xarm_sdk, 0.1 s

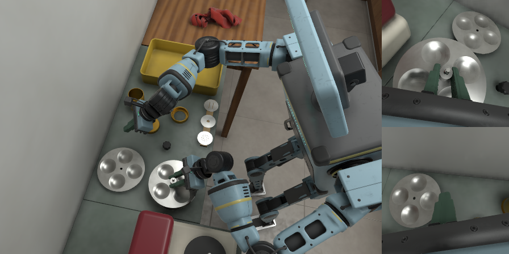R 700 -163 122, 64 -2 -77, -2 -100 2, 0. L 561 53 80, 71 -4 -70, -5 -100 0, 21. Base. Camera 627 397 1107, -14 -47 -87, -98 18 6
right.set_servo_cartesian([699.8, -163.5, 121.6, 178.8, -39.9, -0.1])
right.set_gripper_position(0)
left.set_servo_cartesian([560.8, 52.7, 80.4, 179.9, -45.3, -3.1])
left.set_gripper_position(161)
base.move(0.0, 0.0, 0.0)

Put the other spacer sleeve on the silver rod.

right.set_servo_cartesian([700.3, -163.5, 121.3, 178.8, -39.9, -0.2])
left.set_servo_cartesian([560.9, 52.7, 80.4, 179.9, -44.9, -3.1])
left.set_gripper_position(78)
base.move(-0.1, 0.0, 0.0)
